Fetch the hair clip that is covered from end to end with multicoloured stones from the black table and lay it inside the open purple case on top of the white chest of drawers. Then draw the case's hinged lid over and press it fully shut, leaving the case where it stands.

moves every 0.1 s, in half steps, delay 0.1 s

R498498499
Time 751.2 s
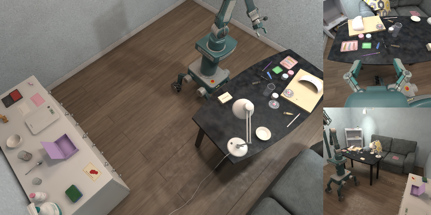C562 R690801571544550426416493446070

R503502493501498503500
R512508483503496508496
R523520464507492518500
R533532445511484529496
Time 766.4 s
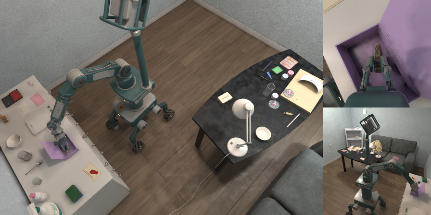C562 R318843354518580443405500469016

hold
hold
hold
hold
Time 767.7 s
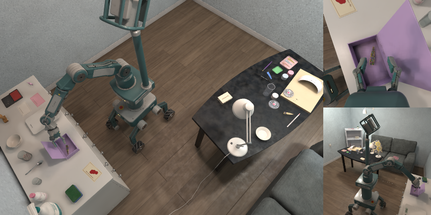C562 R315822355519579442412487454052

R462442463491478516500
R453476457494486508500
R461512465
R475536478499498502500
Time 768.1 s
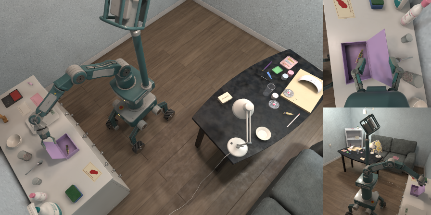C562 R306810346520578440424474440053

R487544490
R497536497
R500522500
R499510502
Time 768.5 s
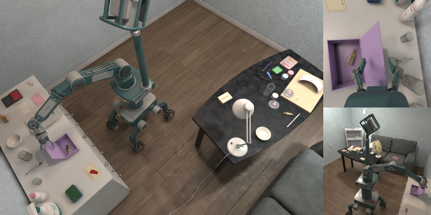C562 R303819344520578441425473440053

hold
R501496503
hold
hold
R513486515
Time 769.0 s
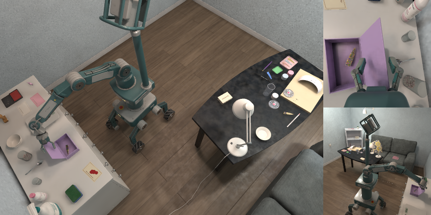C562 R303820344520578440424473440053

R524476528
R531472534
R529478533
R520484520
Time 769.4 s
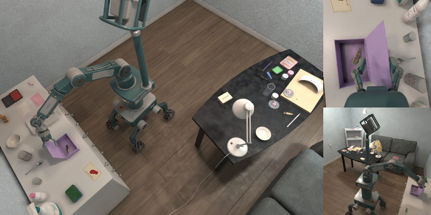C562 R308816349519578440424473440053

R507492508
hold
hold
R516496518
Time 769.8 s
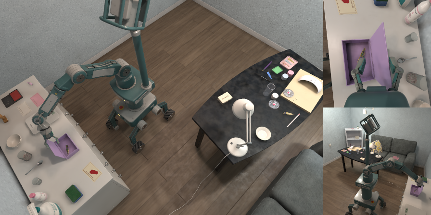C562 R310815351520578440424473440053

R530496531
R531502534
R527516527
R522528523
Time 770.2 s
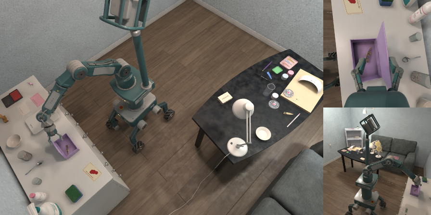C562 R315816356520578440424473440053

R521536521
R521540522
R522540523
R522536523
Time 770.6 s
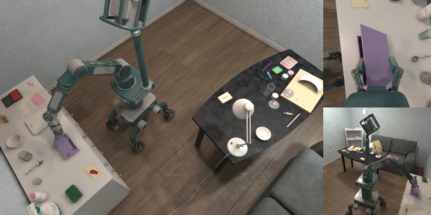C562 R321826361520578440424473440053

R522532523
R527530527
R530524531
R527518527
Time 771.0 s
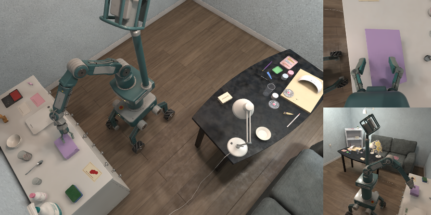C562 R327833367520578440424473440053

R521516522
R514516513
R506516507
R501518503
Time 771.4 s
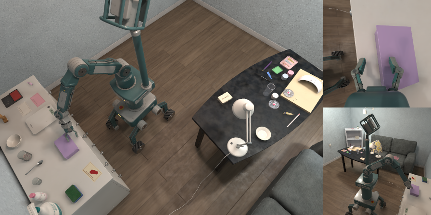C562 R330836369519577440424473441053

R501522503
R500520504
R502516505503502497500
hold
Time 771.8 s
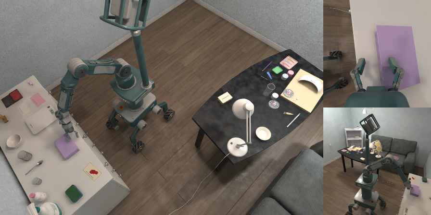C562 R330837369518577439425471441055

hold
R502506505
R502494505
R502474505
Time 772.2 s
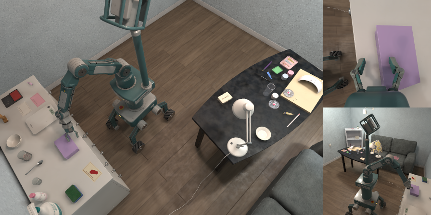C562 R330837370518577439425471441053

R502448505501500498515
R508428512499500497500
R514420522497500497518
R524420535
